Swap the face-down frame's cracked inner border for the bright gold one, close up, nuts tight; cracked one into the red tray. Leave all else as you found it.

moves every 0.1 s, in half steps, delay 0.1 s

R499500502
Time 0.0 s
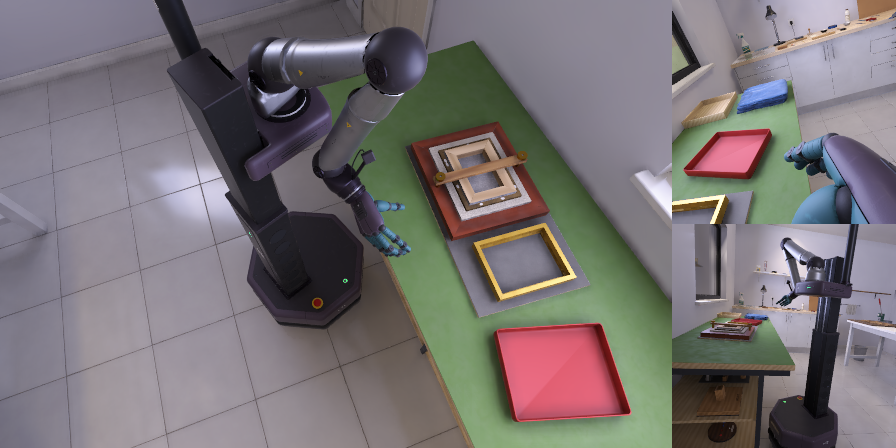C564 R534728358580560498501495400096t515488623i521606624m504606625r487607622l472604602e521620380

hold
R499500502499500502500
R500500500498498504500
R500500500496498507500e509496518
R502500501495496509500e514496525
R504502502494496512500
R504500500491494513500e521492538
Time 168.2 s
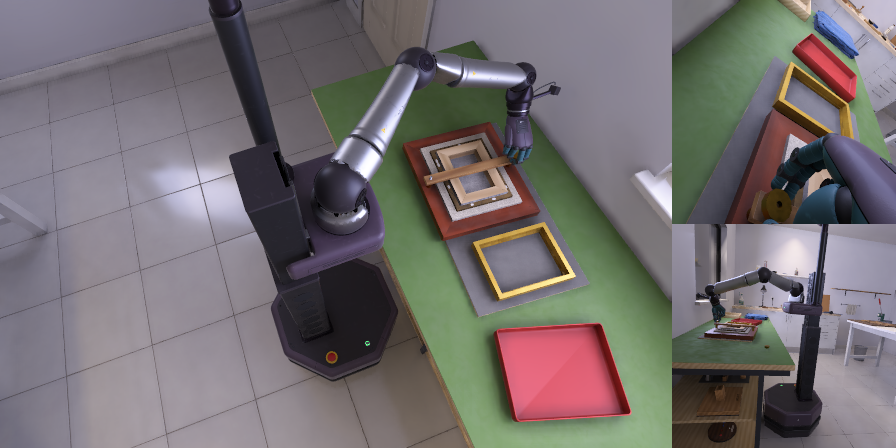C564 R628768438500600500513500401026t515524624i524565626m506564626r490540566l479539560e542685442

Rt500510498i500498499m500496498r500500499l500500499
Rt501516496i499496498m500493497r500500497l500500497
Ri499495498l501500497
R499498497500476500500t501513497i499494499r500500497
R499498497502434501500m500493498r500500497l501501498
R499498497502396501500l501500498
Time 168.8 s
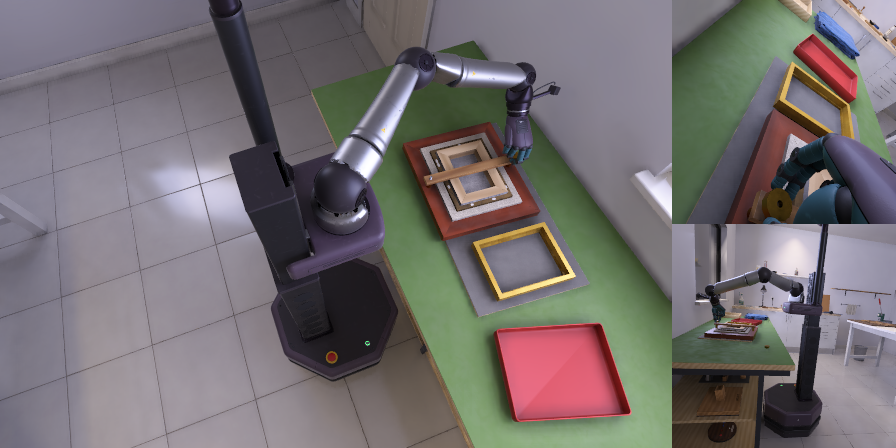C564 R628768438500600500521500402022t516527624i524565625m506564625r490540562l479539556e539682444

R499498497500374500500r500500497l500500498
R499498497499370497500t501515496i499493498m499492497r500500497l500500498
R497498496499374497500t501517496l500500498
R497498496501386498500t501519494i499492497m500491496r500501498l500501498
R497500496501400498500t501519495l500501498
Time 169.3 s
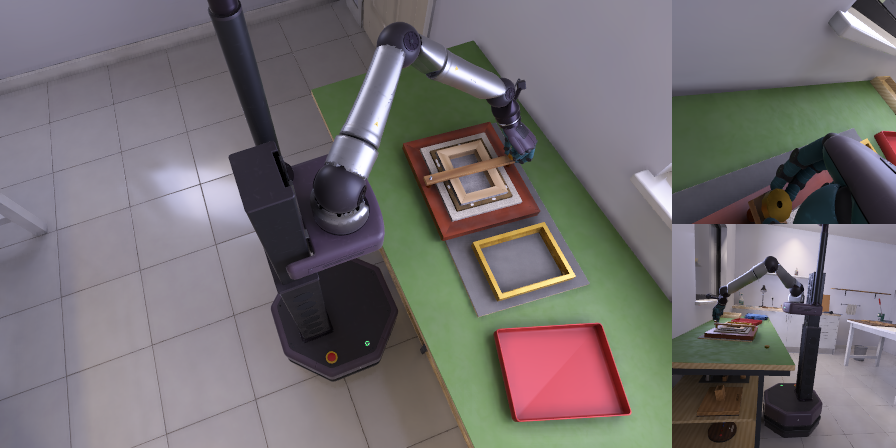C564 R628768438499600500589501455022t516527624i524565625m506563625r491540558l479540553e532662439

R497500496501412498500t500518495
R496498498501422498500r499501499l500501499
R496498498502428501500
R496500498502434501500
R496498498502438501500i498490497m499490496r500502499
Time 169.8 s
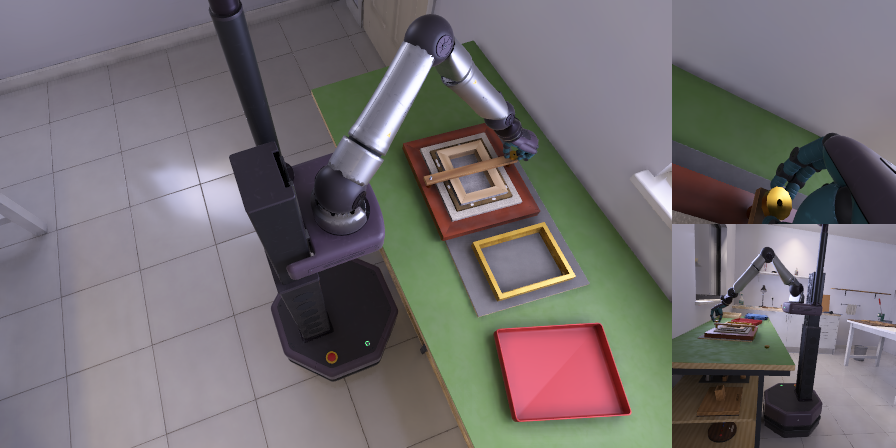C564 R628768438500600499599500516022t516528624i524566625m507564625r490541557l478541551e548647417

R496500498502442501500
R496500498502446501500
R497500496502448501500
R496500498502448501500
R496500498503448504500
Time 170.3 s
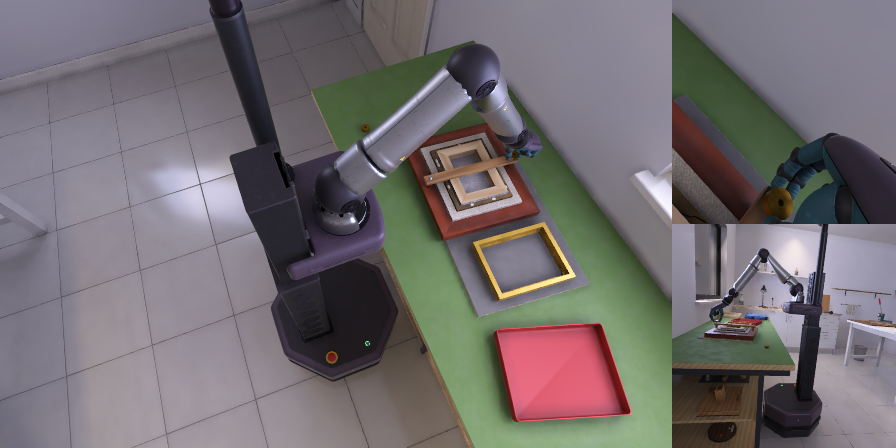C564 R628768438501600499583500555021t515528624i524566625m506565625r490543556l478542551e563646389

R496500498503448504500
R497498496503448504500
R497498496502448501500
R497498496502446501500
R496498498502438501500
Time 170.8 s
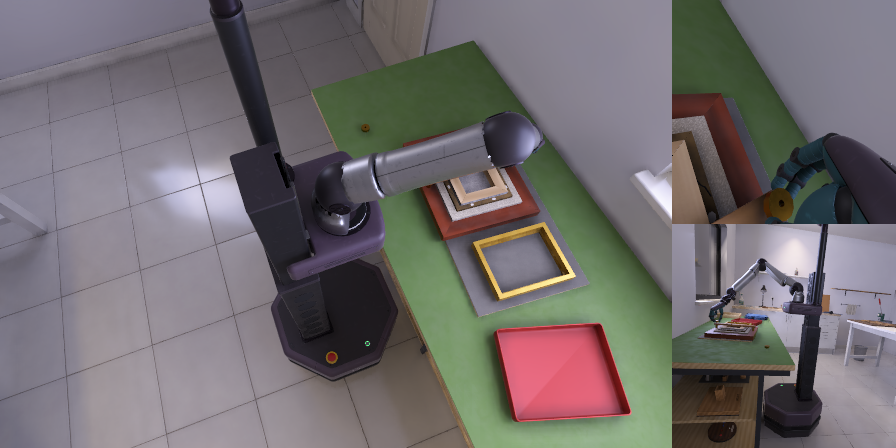C564 R628768438501600499556500583022t514528624i524565625m506565625r490543556l478542551e574661358

R497498496501428503500
R497498496501410503500t504517495i499491498m500489496
R499498497503392504500
R497498496503376504500
R497498496504368502500e529606589
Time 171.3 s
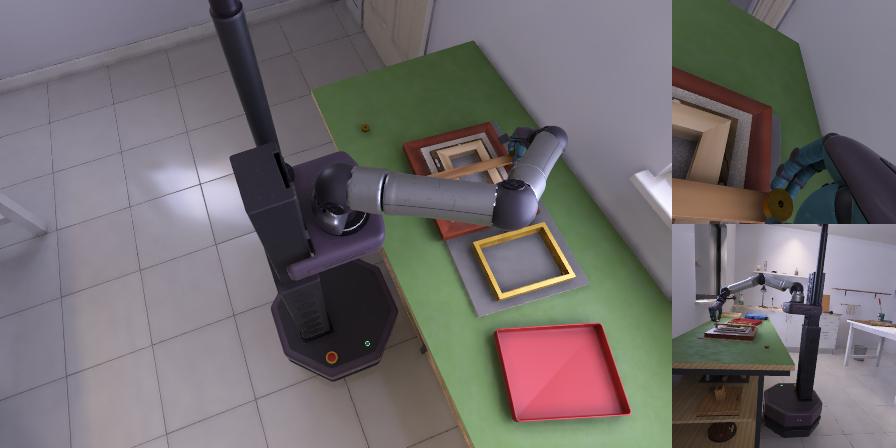C564 R629768438500600499495501600021t515528624i524565625m506564625r490543556l478542551e581689348

R496500498502366501500
R495500497502370501500
R495498497499394502500
R495496497499436502500
hold
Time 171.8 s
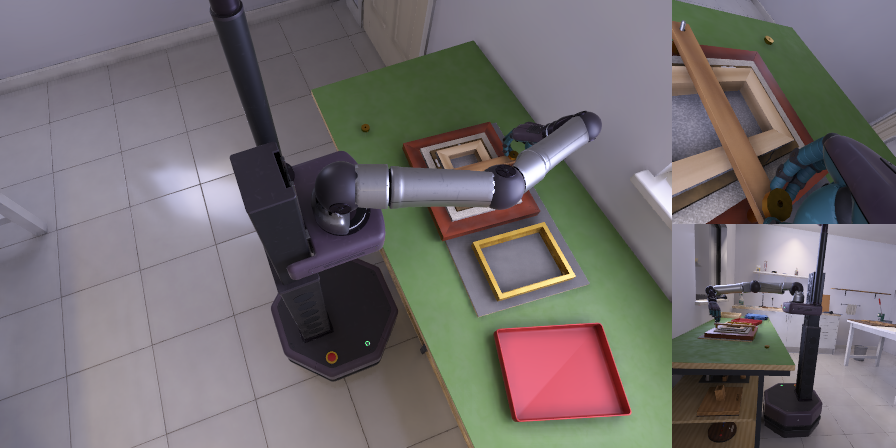C564 R629768438500600501419500558021t515527624i524564625m506563625r490543556l478542551e584700375

hold
hold
hold
hold
R497494496
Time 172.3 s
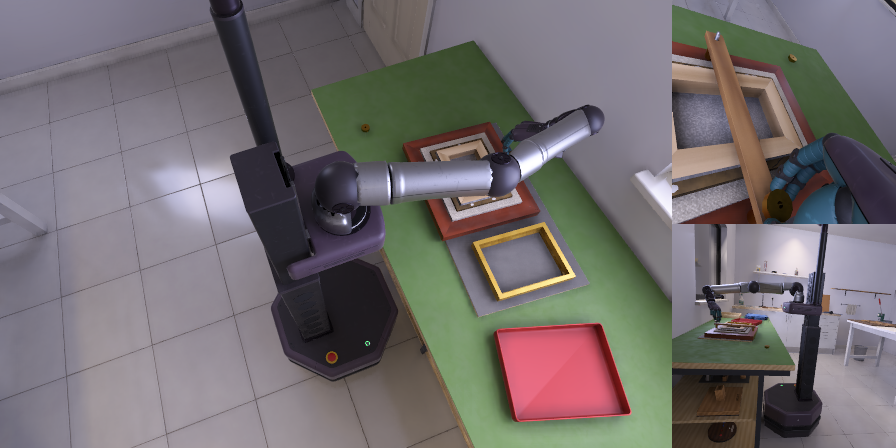C564 R628768438499600500415499553022t515527624i524564625m506563625r490543556l478542551e583701377

R497490496
R497486496
R497484496
R497482496
R497484496
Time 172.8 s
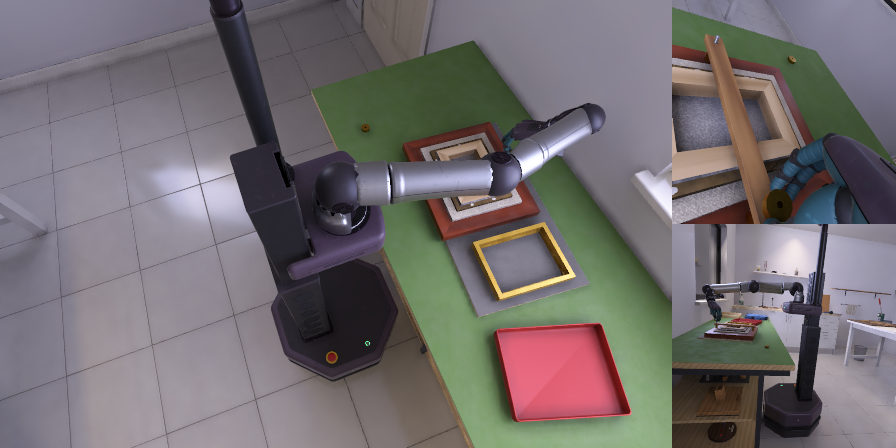C564 R628766438499600500415499552022t515527624i524564625m506563625r490543556l478542551e583699376

hold
Rt502513497i499495498m500494498
hold
hold
R499484497
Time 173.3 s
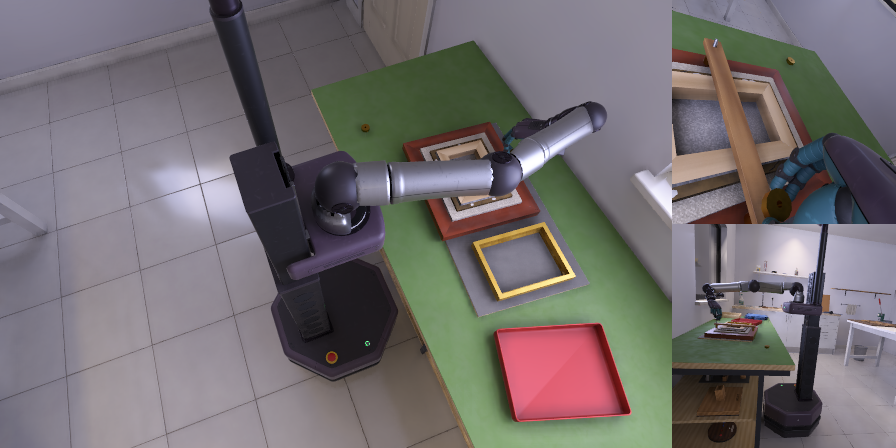C564 R628765438499600500415500553022t516527624i524565625m506563625r490543556l478542551e583699376

R499470502500502500500
R498466517500514500500
R496472538500532500500
R493490566500554500500e499494479
R491506589500572500500e502500479
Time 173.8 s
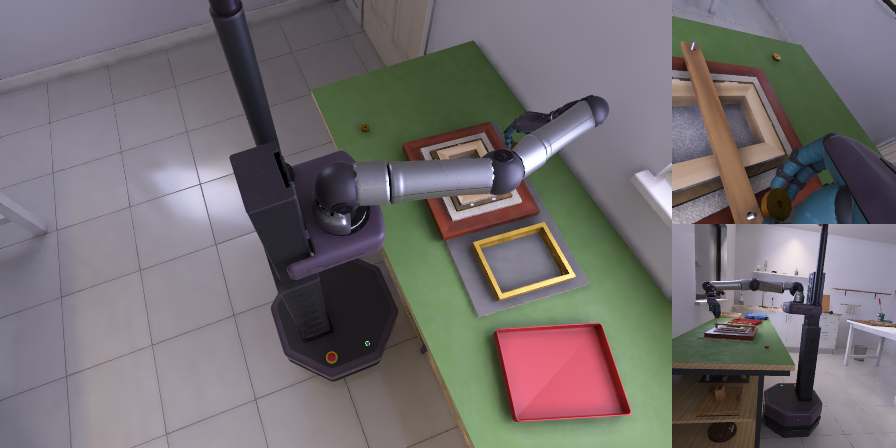C564 R628760444500600500425500566022t516527624i524565625m506563625r490543556l478542551e584695374

R490522605500584500500t501515496i498493498m500493497e502500483
R490528612501592498500t501517495i498492498m500492497e503492490
R490532616501596498500t501519495i498491498m500491497e498484499
R490534618501596498500
R490538618503596499500m500491496
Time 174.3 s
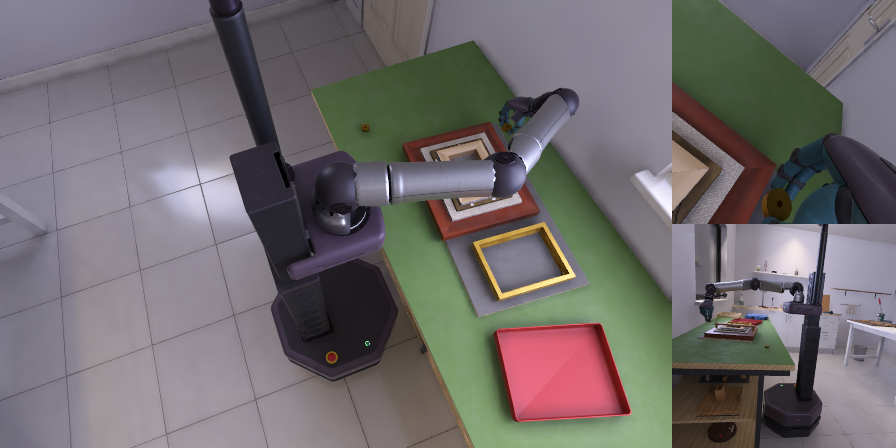C564 R627766467499600498481501598022t516527624i523565625m506564626r490543556l478542551e583693374

R490540618501596498500t500518495
R490542616501594498500
R490542614502592496500
R493544606502588496500
R495546598502580496500
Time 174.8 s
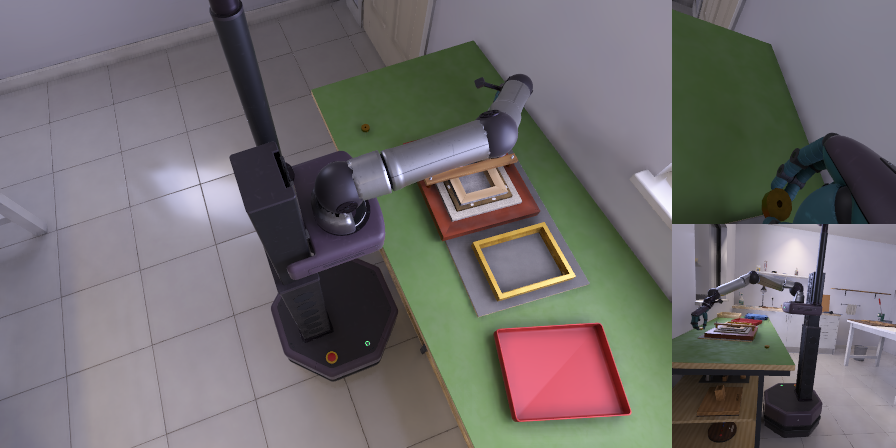C564 R625776492498600499548502588022t516527624i523565625m506564625r490543556l478542551e577682399

R497548572503558495500
R498552544503534495500
R499548515500516496500
R501538503t500515496i499492498m499492497
R498522499t500512497i500494498m500493498
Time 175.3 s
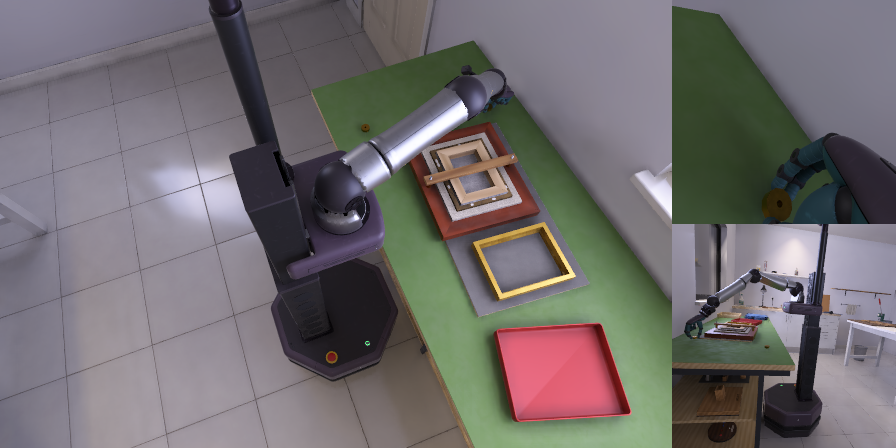C564 R625787502499600500570501572022t516527624i523565625m506564625r490543556l478542551e567685418

R498508499501500498500
hold
hold
hold
R499498497t501510498i499495499m499494498
Rt500504499i499498499m500498499
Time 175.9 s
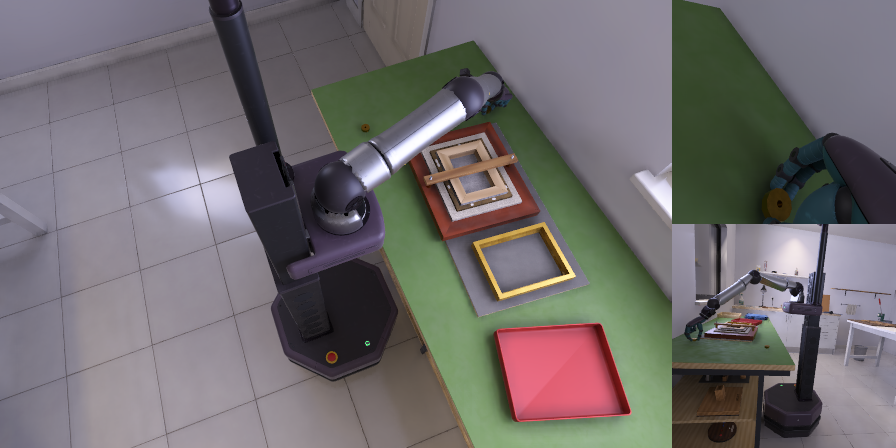C564 R625788502500600500570500572022t515527624i524565625m507564626r490543556l478542551e567686419

Rt500499500i500501500m500501500
Rt500497500i500503500m501503500
Rt500496500i500505500m500505500
Rt500491499i500511500m500512499r500499502l500499503
Rt500494499i500508500m500509499r500498506
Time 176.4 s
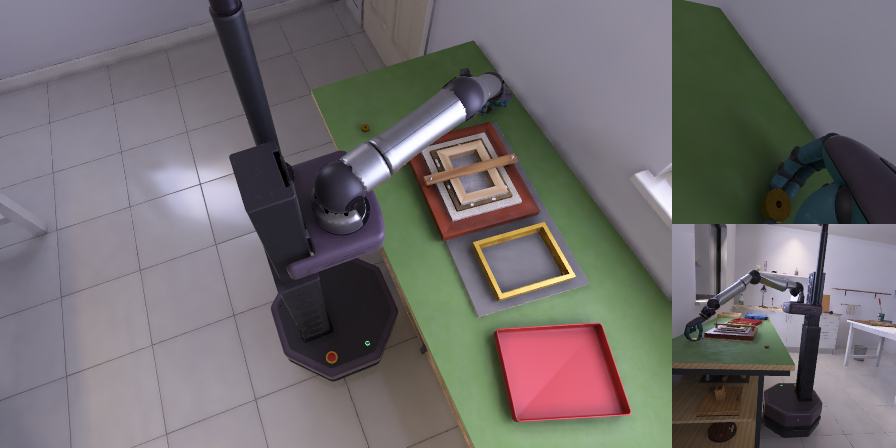C564 R625788502500600500570500572031t515523625i524569625m507568626r490543556l478542551e567686419

Rt500496500i500504500r500499504l501498506
Rm500501500
Rr500498504l500500503
R499496497t500501500l500500502
R499484497l500500502
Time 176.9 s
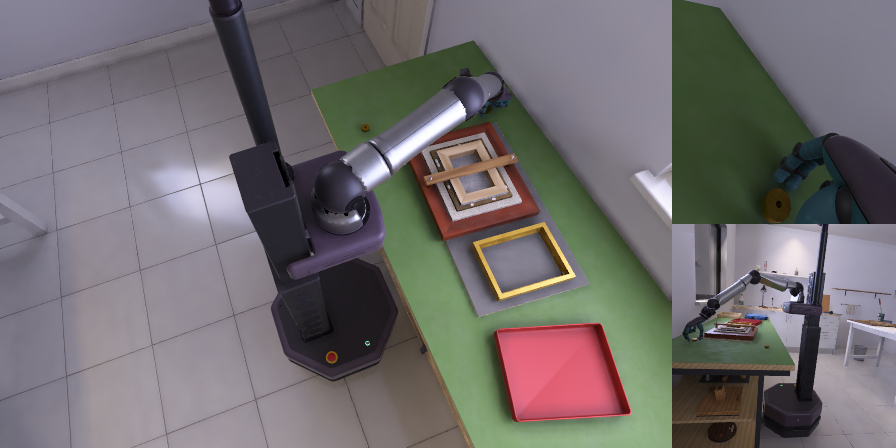C564 R625788502500600500570500572043t515517624i524575625m507576625r490540563l478540558e567686419

R497468496500502500500r500500502
R491452482500514500500e487446500
R482440464500528500500r500501501e463412515
R472442436500552500500r500501501
R464446412500572500500
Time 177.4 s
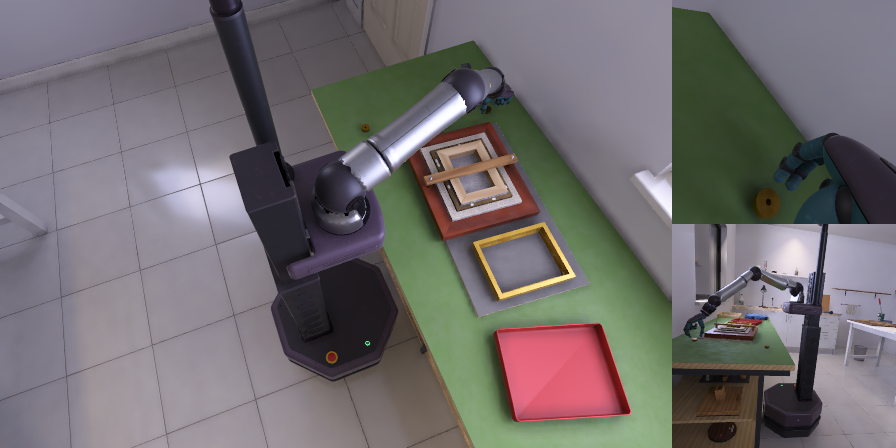C564 R623781499500600500576500564042t515518624i524575625m507576625r490540566l478539559e561672422

R461452395500586500500
R461452386498594499500
R460456384498596499500
R458458384498596499500e415454526
R455462385498596499500e436462512
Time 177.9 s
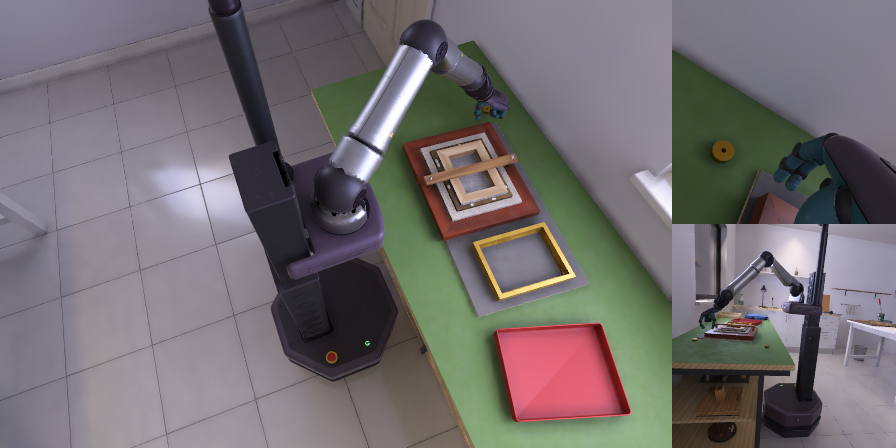C564 R614771477499600501600501506042t515518624i524575625m507576625r490540566l478539559e536655434

R453464384498596499500e452466502
R453466384497596501500
R451466383497596501500
R452468386497596501500
R452470386497596501500
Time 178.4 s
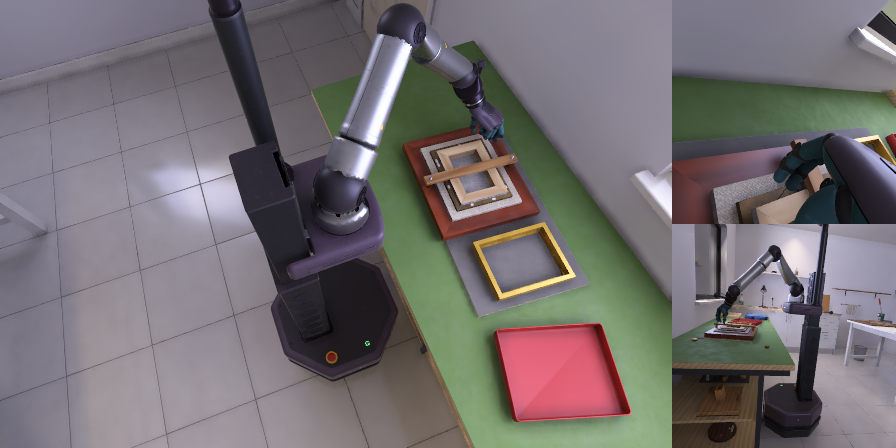C564 R605764452500600501579500439042t515518624i524575625m507576625r490540566l478539559e528648433

R452476391499592502500
R455484394499588502500
R466506420499566502500
R478530451498540504500
R488534478498518504500
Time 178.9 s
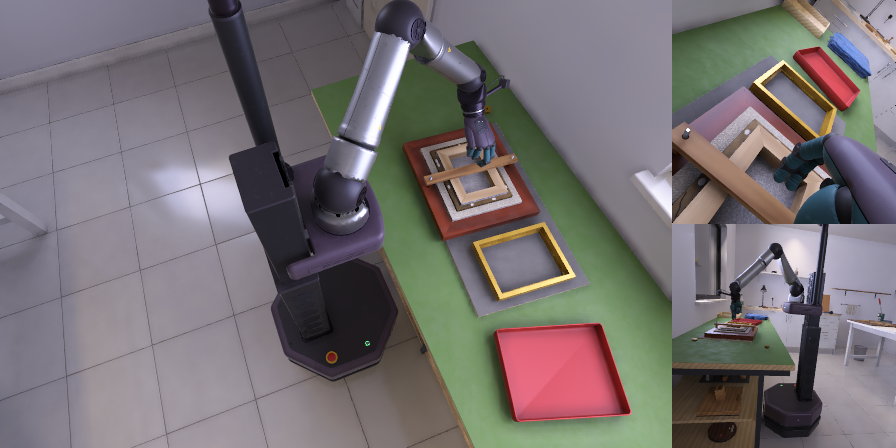C564 R597761431501600501530500405042t515518624i524575625m507576625r490540566l478539559e530646431

R495522493
hold
R497500496500500500500
hold
hold
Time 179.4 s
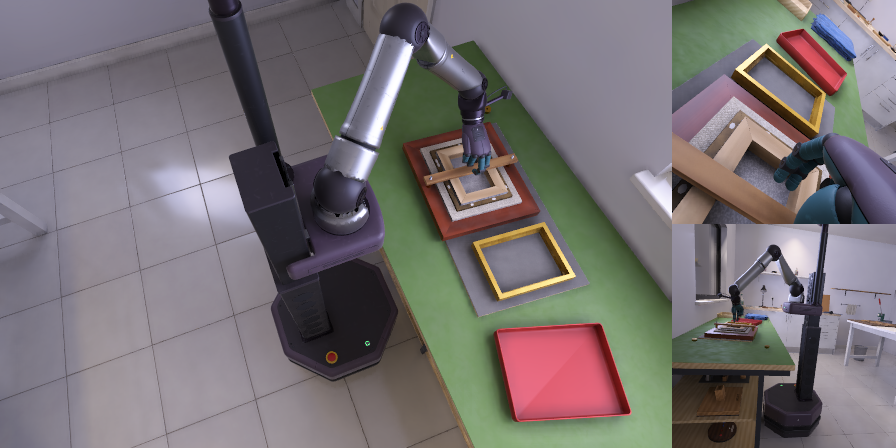C564 R596765430500600500526500403042t515518624i524575625m507576625r490540566l478539559e531648432

R499510497
R498520495
R498532495
R498536495
R497532496
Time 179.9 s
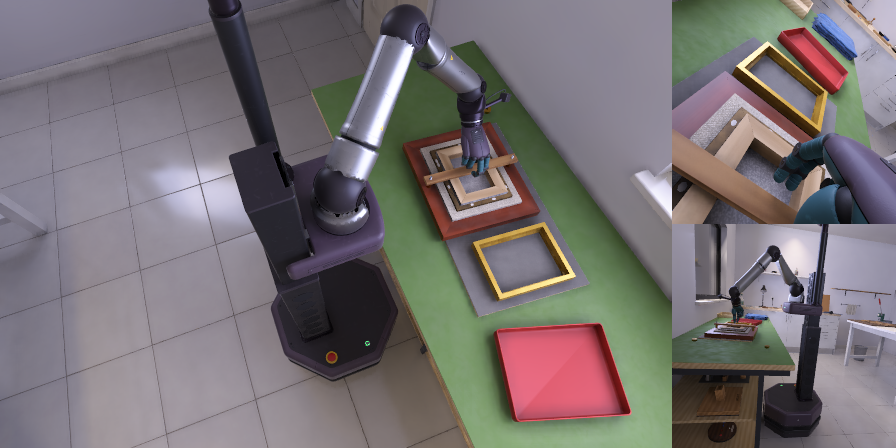C564 R596768430500600500526500403042t515518624i524575625m507576625r490540566l478539559e532651433

R497524496
R499514497
hold
hold
R499498497
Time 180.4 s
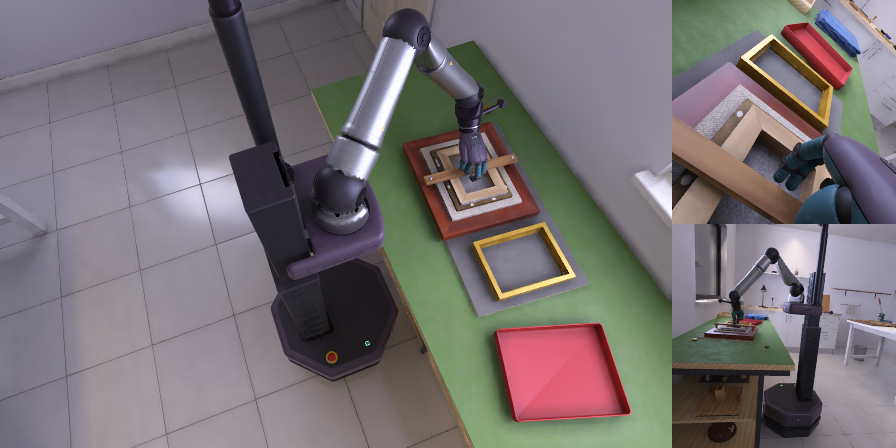C564 R596773429500600500526500403042t515518624i524575625m507576625r490540566l478539559e533654434

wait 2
Rt500505500i500495500m500495500
hold
Ri500495500m500495500
Rt500504500i499495500m500495500
Rt500504500i500495500m500495500
Rt500504500i500495500m500495500
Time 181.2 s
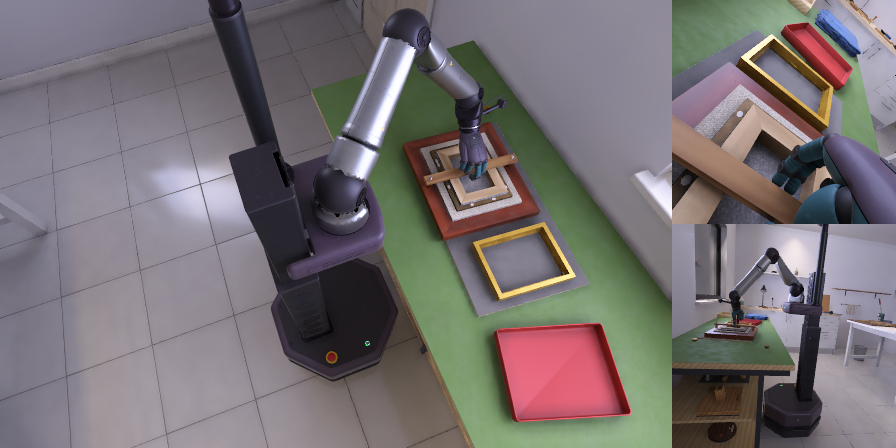C564 R596773429500600500526500403029t515524624i524568625m507569625r490540566l478539559e533653434

Rt500504500i500501500m500495500
Rt500501500i500499500m499499500
Rt500505499i499497499m499498499r500500499
Rt501510498i499494499m499495498r500500497l501500498
Rt501513496i499493498m500493497
Rt501512497r500500497l501500497
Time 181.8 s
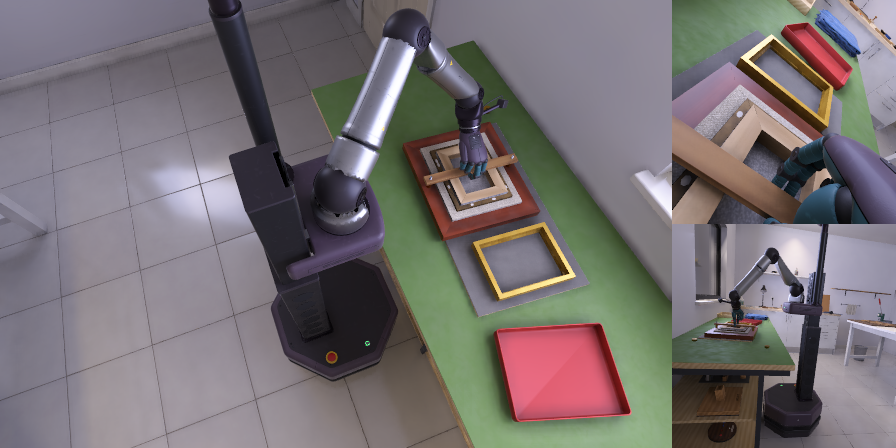C564 R596773429500600500526500403024t515527624i524566625m506566626r490540564l479539558e533653434

R499498497t501512497i499493499m500492498r500500497
R500496496r500500497l500500498
R501492494500502500500r500500497l500500498
R500486496i499493498r500500497l500500498
R500480496
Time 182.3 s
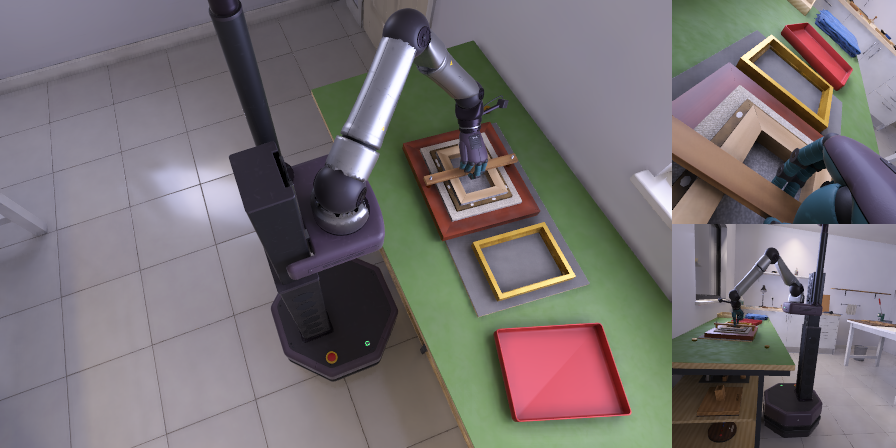C564 R596772429500600500525500403023t515527624i523565626m506566626r490540560l479540555e533653434

R499474497t501513497r500501497l500501498e499482488
R499470497
R499464497
R499462497r499501499l500501499
R499460497
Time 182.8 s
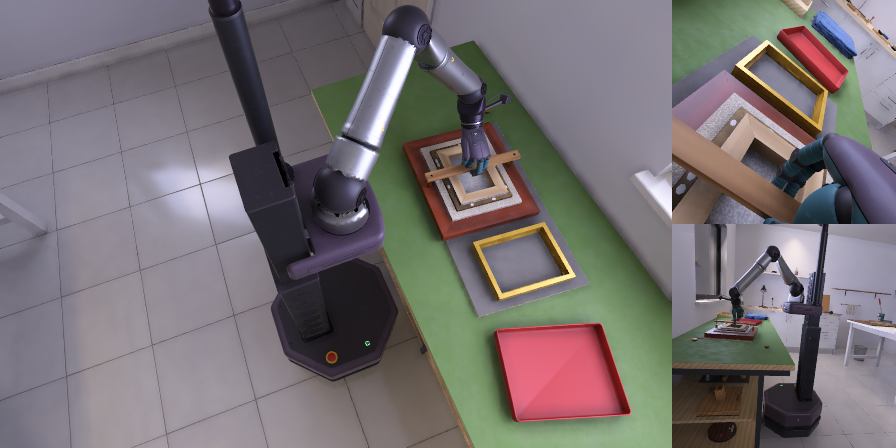C564 R596766429500600500525500403023t515527624i523565625m506565626r490541557l479541552e532648431

R499466497
Rr500502499l500501499
hold
hold
hold
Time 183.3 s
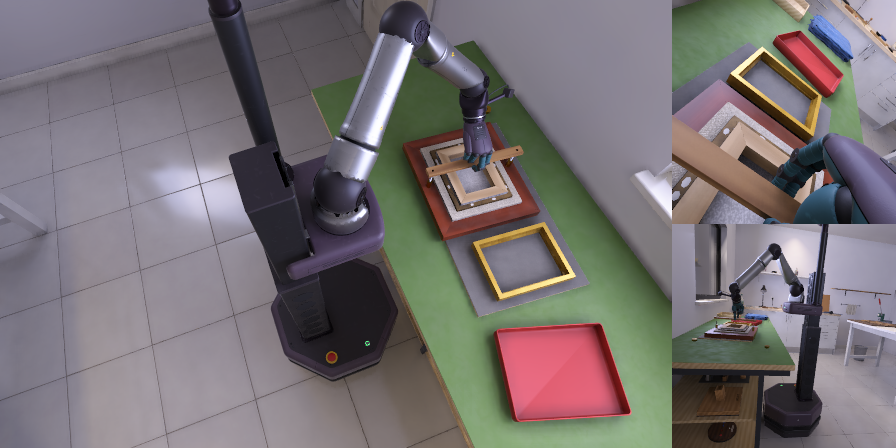C564 R596761429500600500525500403023t515527624i523565625m506565626r490543556l478542551e530646430

R499484502
R496472507
R487474529
R476488557
R465506587501498498500
R457520606
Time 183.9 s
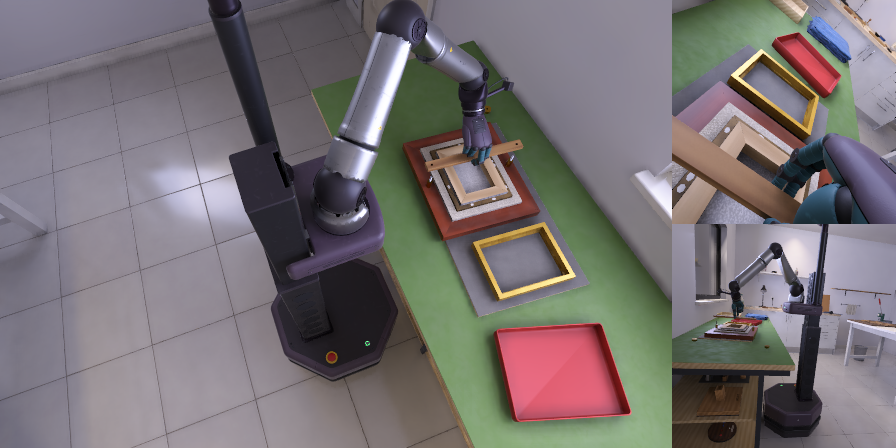C564 R594758435500600500525500403023t515527624i523565625m506565626r490543556l478542551e527646432

R454528618
R452534621
R451536623
R451540623500498500500
R452544621
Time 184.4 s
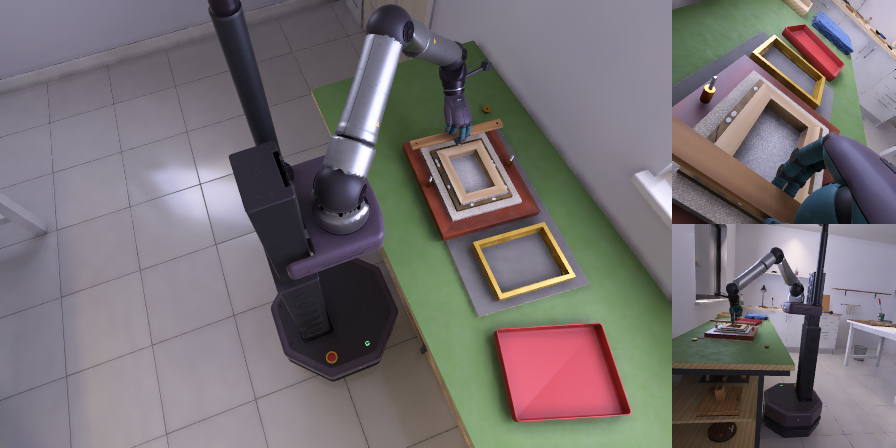C564 R584765461501600500525500403023t515527624i523565625m506565626r490543556l478542551e523659442

R454552618
R457564602
R466574581
R480580548t500513497m500493497
R490576520
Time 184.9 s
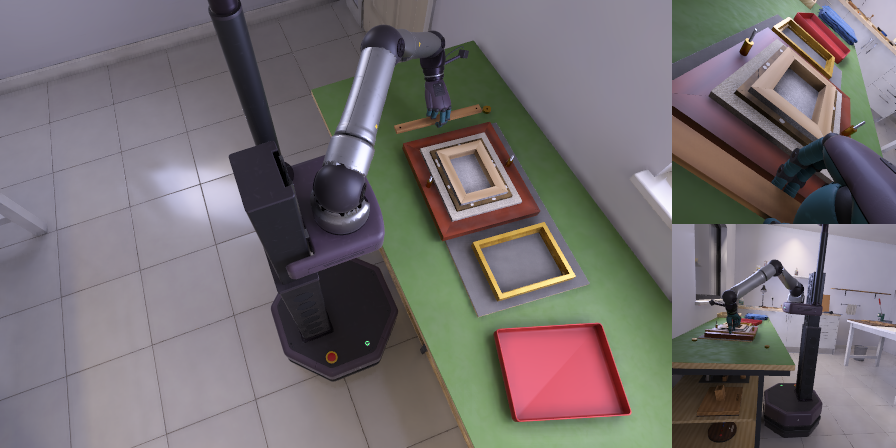C564 R575778484501600499526499403023t515527624i523565625m506565626r490543556l478542551e523681450

R496560503
R499542497
R499522497
R499510497
hold
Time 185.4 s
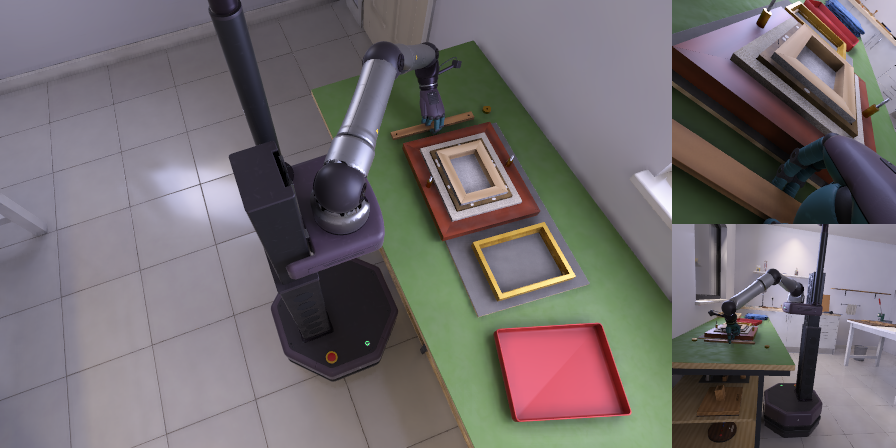C564 R575789486501600500526499403023t514527624i523565625m507565626r490543556l478542551e524688451

hold
R499498497
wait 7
Ri500495499
Rt501506499i500498500m500497499
R499502497t500499500i500501500m500501500
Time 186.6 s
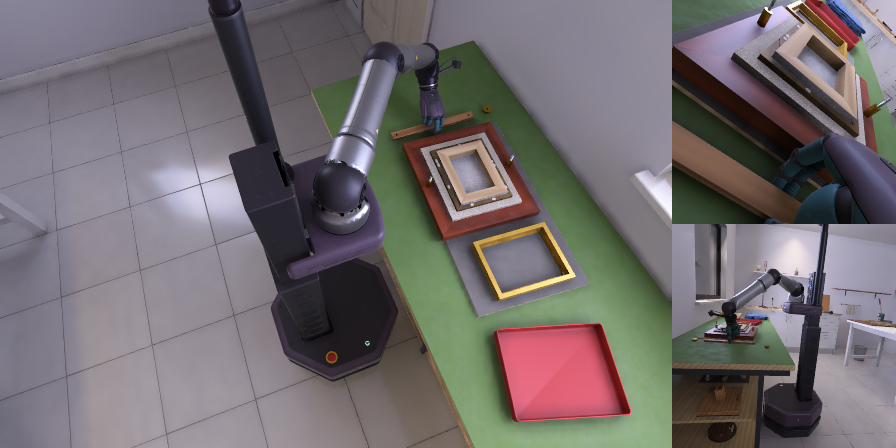C564 R575789486501600500526500403024t514527624i524565626m507566626r490543556l478542551e524688451

Rt500497500i499502500m500502500
Rt500495500i500504500m500504500
Rt500493500i500507500m500507500r500498502l500499502
Rt501493500i500508500m500508500r500499504
Rt501494500m499506500r500498507l501498505
